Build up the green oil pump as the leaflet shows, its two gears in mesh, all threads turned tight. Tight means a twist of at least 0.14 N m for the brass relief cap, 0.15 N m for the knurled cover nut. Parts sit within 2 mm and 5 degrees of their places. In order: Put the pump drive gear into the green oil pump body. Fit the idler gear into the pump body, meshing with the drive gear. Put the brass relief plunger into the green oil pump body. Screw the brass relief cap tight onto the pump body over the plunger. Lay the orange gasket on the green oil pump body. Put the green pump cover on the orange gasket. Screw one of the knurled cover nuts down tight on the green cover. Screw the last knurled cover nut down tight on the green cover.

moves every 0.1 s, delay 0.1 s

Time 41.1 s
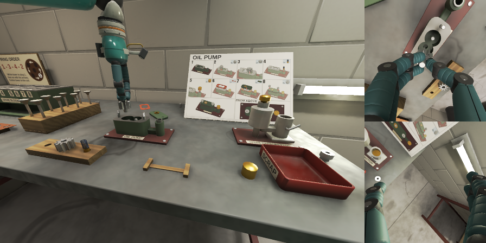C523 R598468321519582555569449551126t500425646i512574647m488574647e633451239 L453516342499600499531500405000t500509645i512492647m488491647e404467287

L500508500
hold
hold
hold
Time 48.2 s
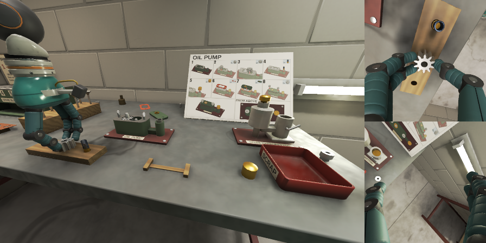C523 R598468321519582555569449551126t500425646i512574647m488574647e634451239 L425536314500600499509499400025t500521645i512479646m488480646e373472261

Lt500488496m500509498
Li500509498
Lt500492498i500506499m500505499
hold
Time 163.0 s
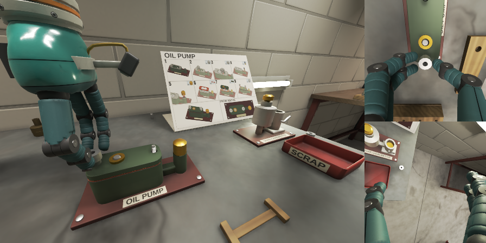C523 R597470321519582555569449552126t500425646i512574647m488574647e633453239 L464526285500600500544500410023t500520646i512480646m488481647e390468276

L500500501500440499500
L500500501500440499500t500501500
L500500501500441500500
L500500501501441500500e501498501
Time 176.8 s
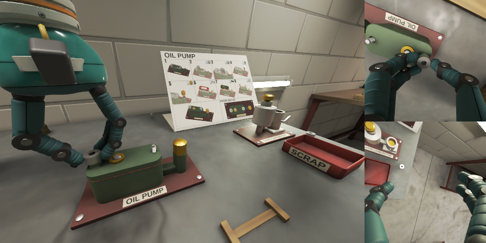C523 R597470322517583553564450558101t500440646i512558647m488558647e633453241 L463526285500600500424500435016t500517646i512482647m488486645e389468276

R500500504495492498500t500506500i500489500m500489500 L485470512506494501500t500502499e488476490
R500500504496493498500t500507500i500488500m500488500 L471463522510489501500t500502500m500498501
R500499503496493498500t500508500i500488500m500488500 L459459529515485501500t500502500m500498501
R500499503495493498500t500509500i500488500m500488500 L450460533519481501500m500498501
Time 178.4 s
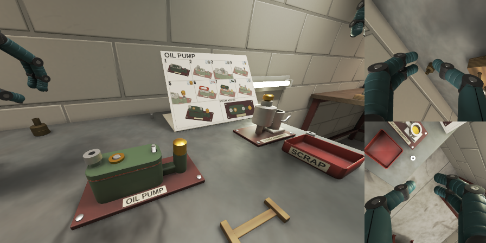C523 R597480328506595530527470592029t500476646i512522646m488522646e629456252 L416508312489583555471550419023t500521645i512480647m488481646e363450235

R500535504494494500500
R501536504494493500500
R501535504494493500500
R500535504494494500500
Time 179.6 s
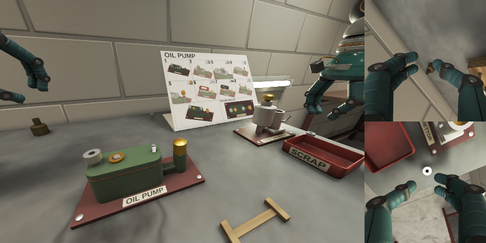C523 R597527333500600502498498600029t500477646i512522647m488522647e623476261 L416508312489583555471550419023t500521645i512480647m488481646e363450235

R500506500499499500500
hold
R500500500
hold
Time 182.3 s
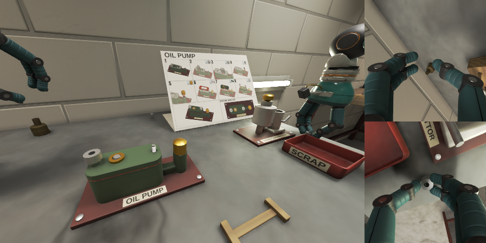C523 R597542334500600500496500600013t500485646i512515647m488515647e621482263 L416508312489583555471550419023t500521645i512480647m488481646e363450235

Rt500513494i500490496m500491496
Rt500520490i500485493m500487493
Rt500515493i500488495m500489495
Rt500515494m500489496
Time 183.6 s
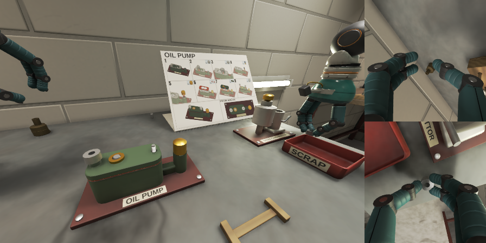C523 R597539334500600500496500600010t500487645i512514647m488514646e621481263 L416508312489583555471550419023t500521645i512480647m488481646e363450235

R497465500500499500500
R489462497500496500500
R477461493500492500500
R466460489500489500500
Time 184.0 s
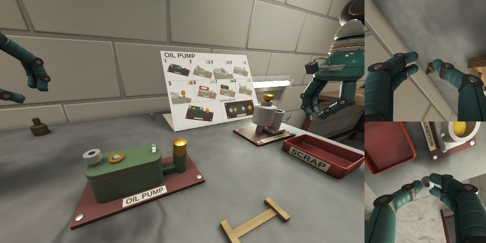C523 R593524333500600500492500600010t500487645i512514647m488514646e622476263 L416508312489583555471550419023t500521645i512480647m488481646e363450235

R456461485499486501500e494482509
R449466483499483501500t500516493i500485494m500487495e492476512
R448473483500483500500t500518491i500484493m500485494e489480514
R449483483500483500500t500520490i500482492m500484493e486487516
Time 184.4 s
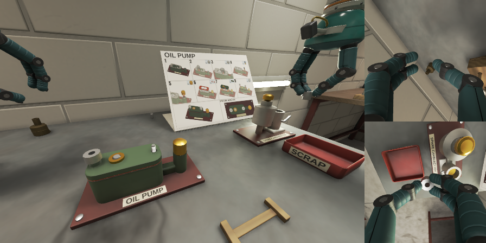C523 R573508326500600500470500595010t500487645i512514647m488514646e619467267 L416508312489583555471550419023t500521645i512480647m488481646e363450235

R449491483500483501500e484490516
R449499483499483501500e481497519
R449499483499483501500m500484493
R449501483499483501500e475499522
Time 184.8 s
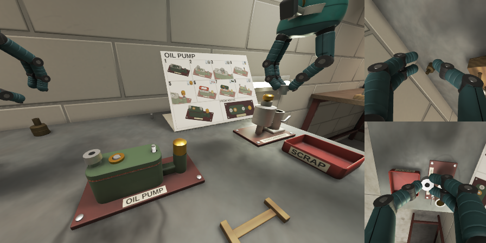C523 R551505318500600500446500584009t500487645i512514647m488513646e612463274 L416508312489583555471550419023t500521645i512480647m488481646e363450235

R449499483500483501500e472492521 L500499500
R448500483500484500500e469496521
R448499483500484501500
R449501483500483501500
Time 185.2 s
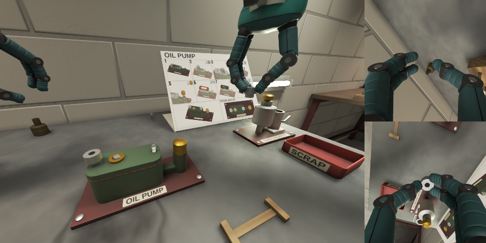C523 R528505310501600500427500568009t500487645i512514647m488513646e600462284 L416507312489583555471550419023t500521645i512480647m488481646e363450235

R449502483500483501500
R448507483500483501500
R449515483500483501500
R450523483500484501500
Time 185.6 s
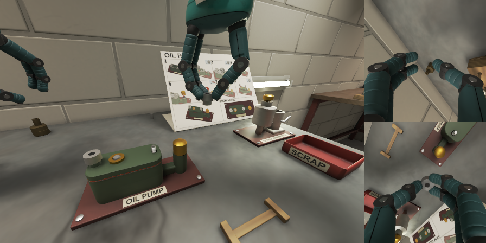C523 R505507302500600500411500546009t500487645i512514647m488513646e582464292 L416508312489583555471550419023t500521645i512480647m488481646e363450235

R452528484500485501500
R460525487500487500500
R473518490500491500500
R486510494500495501500
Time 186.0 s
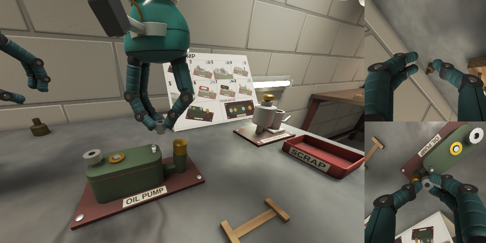C523 R487518296501600500404501526009t500487645i512514647m488513646e563470296 L416508312489583555471550419023t500521645i512480647m488481646e363450235

R495504498
hold
hold
hold
R501500500500496501500
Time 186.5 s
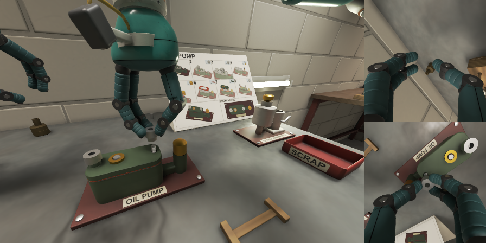C523 R484520295500600500403500524009t500487645i512514646m488513646e559471296 L416508312489583555471550419023t500521645i512480647m488481646e363450235

R502500500500493502500
R502501500500491503500
R501503500499490503500
R501505500499494502500
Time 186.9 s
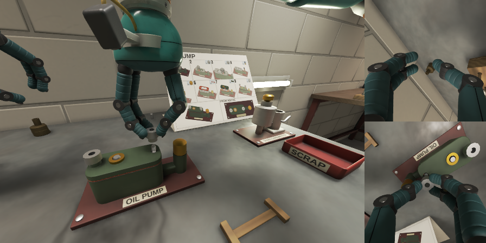C523 R485520295497600499401497513009t500487645i512514647m488513646e561472296 L416508312489583555471550419023t500521645i512480647m488481646e363450235

R500507500500498501500
R500509499
R500508499
R500506500
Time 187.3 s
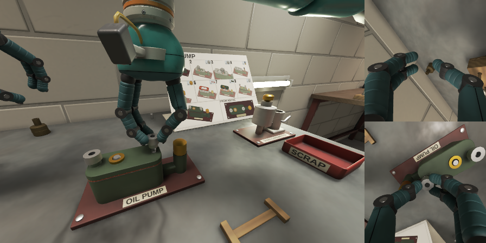C523 R485524294496600499400496509009t500487645i512514646m488513646e562474295 L416508312489583555471550419023t500521645i512480647m488481646e363450235

R500503500
hold
hold
R500501500500508500500t500518492i500483493m500485494
R500501500500519499500t500516492i500484493m500486494
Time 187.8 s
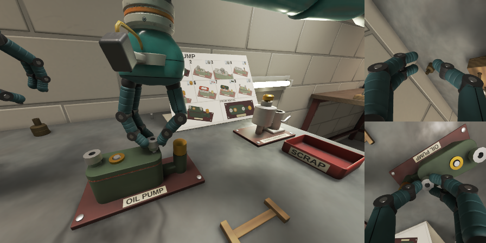C523 R485525294496600499400496509009t500487645i512514647m488513646e562475295 L416508312489583555471550419023t500521645i512480647m488481646e363450235

R500501500500535499500t500516493i500485494m500487495
R500501500500550499500t500515493
R500501500500558499500i500486494m500488495
R499502500500560498500
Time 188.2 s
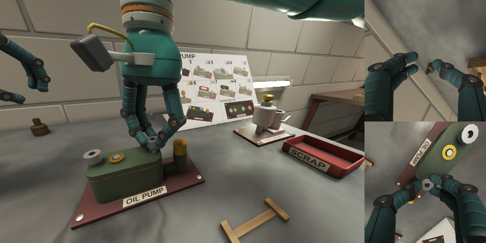C523 R485525294496600501416496555009t500487645i512514647m488513646e562475295 L416508312489583555471550419023t500521645i512480647m488481646e363450236

R499502500499560498500t500514494
R499501501500559499500i500487495m500489496
R500501501500559498500
R499501501500560498500e494498501
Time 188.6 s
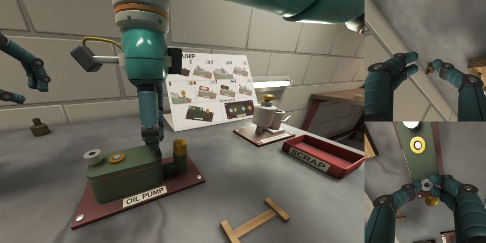C523 R484525294498600504489496599010t500486645i512513646m488513646e560476295 L416508312489583555471550419023t500521645i512480647m488481646e363450236

R499501502500560498500e495493502
R500501502500559499500
R500501502500560498500
R500501502500560498500e495499500
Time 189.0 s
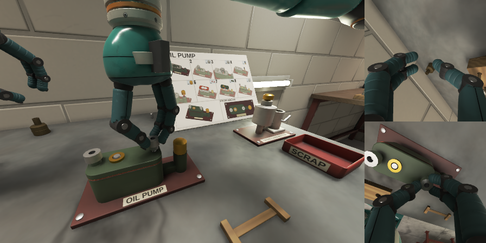C523 R483524294501600504570496571010t500486645i512513646m488513646e558475296 L416507312489583555471550419023t500521645i512480647m488481646e363450236

R500501502500559498500e498491501
R501501502500559498500
R501501503500559498500
R502501502499559498500
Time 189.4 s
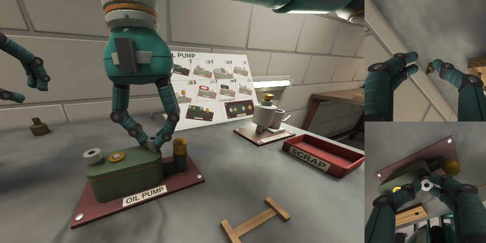C523 R483524294504600501599496490010t500486645i512513646m488513646e556473296 L416507312489583555471550419023t500521645i512480647m488481646e363450235

R502501502500559499500
R502501502500559498500
R503501502499559498500
R503501501499559498500
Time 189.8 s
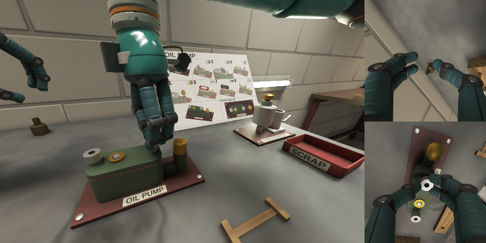C523 R483524295503600498555496416010t500486645i512513646m488513646e557474296 L416507312489583555471550419023t500521645i512480647m488481646e363450235

R503501501500558498500
R503501500500559498500
R503501500500559498500
R503501500499558498500
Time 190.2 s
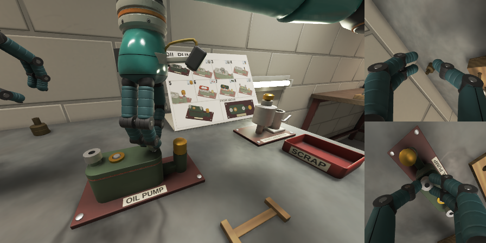C523 R484524295500600496470496405010t500487645i512514646m488513646e559476296 L416507312489583555471550419023t500521645i512480647m488481646e363450235

R503501499499559499500
R502501499500555499500
R501501500500534499500
R501501500500512499500
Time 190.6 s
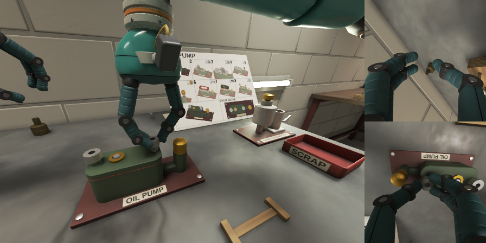C523 R485524295496600497408496461010t500487645i512514647m488513646e562477295 L416507312489583555471550419023t500521645i512480647m488481646e363450235

hold
hold
Rt500510496i500490496m500491497
R501501501499498500500t500504499i500497499m500497499
R501501501500494500500t500499500i500501500m500501500
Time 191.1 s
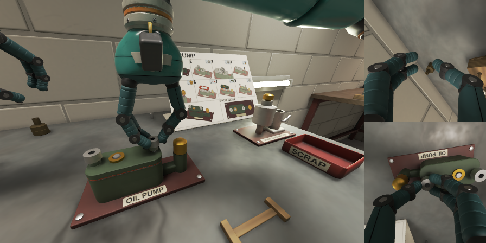C523 R485524295497600498404496471010t500487645i512514647m488514646e562478295 L416507312489583555471550419023t500521645i512480647m488481646e363450235

R500501501500487500500t500498500i500502500m500502500
R500501501500468500500t500496500i500502500m500503500
R499500500501450501500t500496500i500503500m500504500
R499500500501442501500t500495500i500503499m500505500
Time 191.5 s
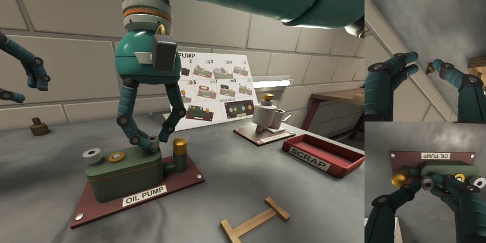C523 R485524295498600497414496448015t500484645i512518647m488516647e561477295 L416507312489583555471550419023t500521645i512480647m488481646e363450235

R499500500501441501500i500502499
R499500500501441502500i500501500m500501500
R498500500501441502500
R498499500501441502500i500499500
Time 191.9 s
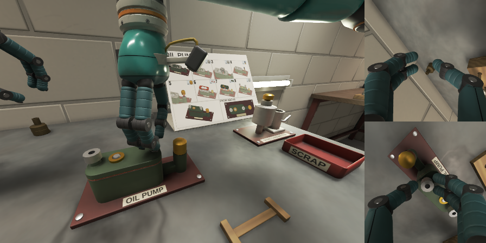C523 R484525295501600497485498401023t500480645i512520646m488520647e559475296 L416507312489583555471550419023t500521645i512480647m488481646e363450235

R499499499501441503500
R500500499501441503500
R500500499501441502500
R499500499501442502500
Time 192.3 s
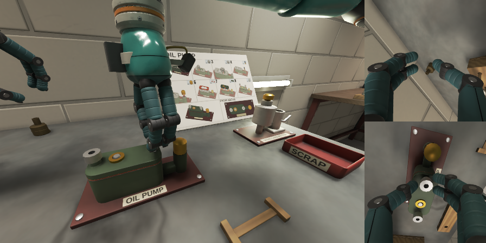C523 R484524295501600499568499427023t500479645i512520647m488520647e559474296 L416507312489583555471550419023t500521645i512480647m488481646e363450235

R499500499500441502500
R500500499500441502500
R500500499500441502500
R501500499500441502500
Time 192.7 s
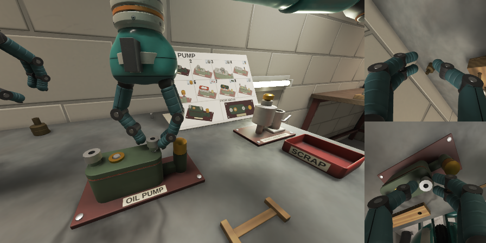C523 R484524294500600500600500506023t500479645i512520647m488520647e559472296 L416507312489583555471550419023t500521645i512480647m488481646e363450235

R501500499500441502500
R500500500500441502500
R500500500500442501500
R501500500500441501500
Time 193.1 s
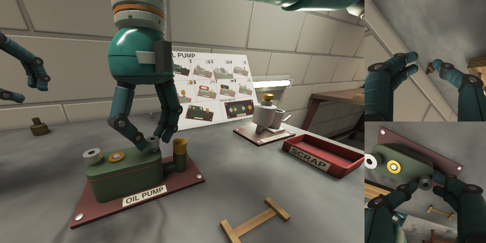C523 R484524294500600500557500582023t500479645i512520647m488520647e559471296 L416507312489583555471550419023t500521645i512480647m488481646e363450235

R501500499500441502500
R501500500500441502500
R501500500500441502500
R501500501500441502500
